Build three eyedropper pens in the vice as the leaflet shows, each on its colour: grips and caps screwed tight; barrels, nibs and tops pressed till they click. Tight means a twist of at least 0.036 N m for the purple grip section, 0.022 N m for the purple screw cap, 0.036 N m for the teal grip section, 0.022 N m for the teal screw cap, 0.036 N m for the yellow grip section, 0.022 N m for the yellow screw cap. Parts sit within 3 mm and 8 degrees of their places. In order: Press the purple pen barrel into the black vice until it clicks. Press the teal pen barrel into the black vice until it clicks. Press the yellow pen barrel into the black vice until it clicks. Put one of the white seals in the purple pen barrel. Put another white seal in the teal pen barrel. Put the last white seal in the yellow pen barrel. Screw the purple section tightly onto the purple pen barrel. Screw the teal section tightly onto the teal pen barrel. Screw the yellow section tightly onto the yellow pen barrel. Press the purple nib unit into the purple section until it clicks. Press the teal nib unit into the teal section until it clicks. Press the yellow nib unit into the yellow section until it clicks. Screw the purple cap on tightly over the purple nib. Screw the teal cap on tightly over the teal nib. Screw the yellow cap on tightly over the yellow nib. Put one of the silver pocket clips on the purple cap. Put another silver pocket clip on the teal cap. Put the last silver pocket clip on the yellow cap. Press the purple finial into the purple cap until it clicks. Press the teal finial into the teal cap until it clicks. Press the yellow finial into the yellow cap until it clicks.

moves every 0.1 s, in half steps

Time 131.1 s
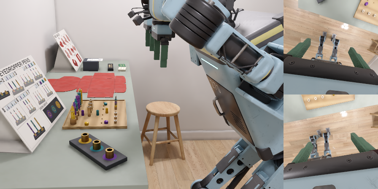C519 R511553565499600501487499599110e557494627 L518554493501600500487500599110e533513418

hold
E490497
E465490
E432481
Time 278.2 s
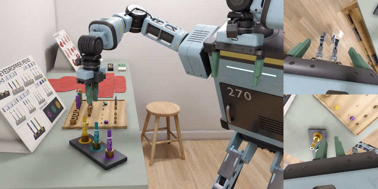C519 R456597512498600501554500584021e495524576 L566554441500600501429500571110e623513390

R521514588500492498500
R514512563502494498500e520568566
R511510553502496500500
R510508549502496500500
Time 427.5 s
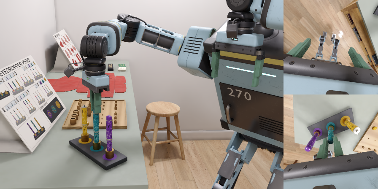C519 R464593474499600500444499583016e486530548 L566554441500600501429500571110e623513390

R500496500
hold
hold
R500496500500500500510
hold
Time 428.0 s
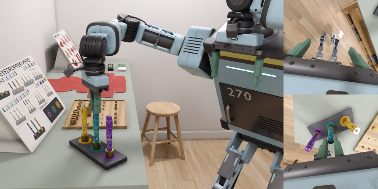C519 R464593474499600500444499583024e486530548 L566554441500600501429500571110e623513390

hold
hold
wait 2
R500482502
R499464506
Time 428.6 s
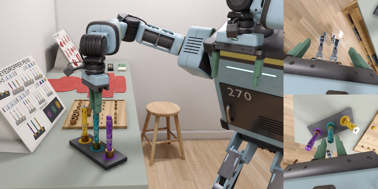C519 R464591474499600500444499583026e487529548 L566554441500600501429500571110e623513390

R490464530
R479482561500502500500
R470504586500506500500
R466522599502508498500e506534580
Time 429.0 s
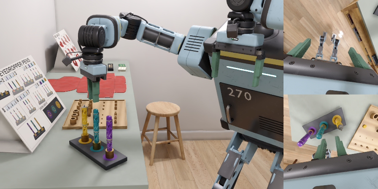C519 R460587486499600500446499584026e488529559 L566554441500600501429500571110e623513390

R464532603502508498500
R464536603500508500500
R466540601500508500500
R466546597500508500500
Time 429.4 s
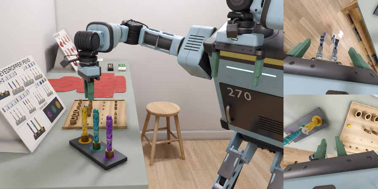C519 R452594509500600500451500587026e491538576 L566554441500600501429500571110e623513390

R467558591502508500500
R472572580502508500500
R479586559500508500500
R487590540500508500500
